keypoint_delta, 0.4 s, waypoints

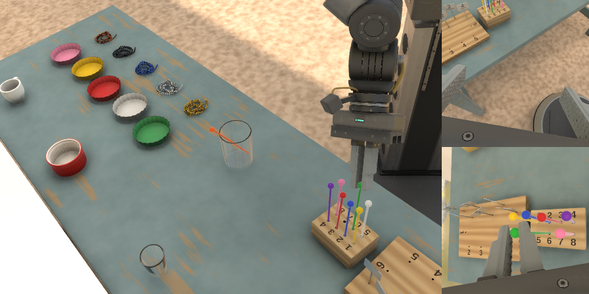R 167 646 488, -14 75 -64, -72 37 59, 10. L 532 546 574, -74 68 0, 12 14 98, 110. Camera 834, -9 73 68, 99 12 0

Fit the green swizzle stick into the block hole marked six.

R500505500492504507506497495 L500500500
